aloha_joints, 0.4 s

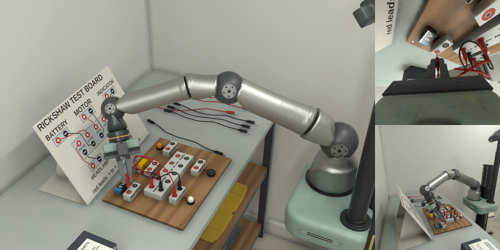R joints -15 60 19 48 17 85 -112, 596 358 80, -41 41 -81, -70 -71 0, 10. Torso joints 440. Camera -100 1265 1048, 39 -73 -56, -89 -46 -2
[-0.258, 1.049, 0.337, 0.845, 0.293, 1.488, -1.956, 0.09, 0.440]

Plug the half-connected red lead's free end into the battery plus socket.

[-0.254, 1.075, 0.340, 0.830, 0.296, 1.490, -1.962, 0.00, 0.440]
